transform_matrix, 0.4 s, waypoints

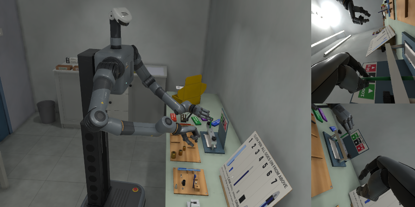R 554 -237 150, 53 -4 -85, 67 64 39, 8, tips 16 29 124, 25 63 125, 6 44 75, -13 40 67. L 661 83 146, 96 -20 -22, 8 87 -48, 0, tips 17 -38 124, 24 -56 125, 6 -45 65, -13 -42 58. Base. Camera 489 -1420 897, -12 90 -41, 99 15 4
right matrix: -0.527 0.666 0.528 0.554 0.769 0.638 -0.038 -0.237 -0.362 0.386 -0.848 0.150; gripper: 0.008; thumb: 0.016 0.029 0.124; index: 0.025 0.063 0.125; middle: 0.006 0.044 0.075; ring: -0.013 0.040 0.067
left matrix: -0.284 0.076 0.956 0.661 -0.442 0.874 -0.201 0.083 -0.851 -0.480 -0.215 0.146; gripper: 0.000; thumb: 0.017 -0.038 0.124; index: 0.024 -0.056 0.125; middle: 0.006 -0.045 0.065; ring: -0.013 -0.042 0.058
base: 0.000 0.000 0.000

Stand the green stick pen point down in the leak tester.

right matrix: -0.527 0.666 0.528 0.554 0.770 0.637 -0.036 -0.237 -0.360 0.387 -0.849 0.150; thumb: 0.016 0.030 0.123; middle: 0.006 0.043 0.075; ring: -0.013 0.040 0.066
left matrix: -0.287 0.074 0.955 0.661 -0.449 0.870 -0.202 0.083 -0.846 -0.487 -0.216 0.141; thumb: 0.017 -0.036 0.124; index: 0.024 -0.057 0.125; ring: -0.013 -0.041 0.059
